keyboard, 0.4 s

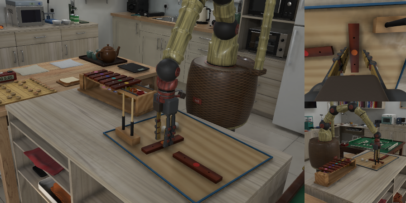R 69 568 1008, 0 100 1, -63 -1 77, 48. Base. Camera 607, 2 38 92, 100 -5 0

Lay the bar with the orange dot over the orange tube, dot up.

> f4
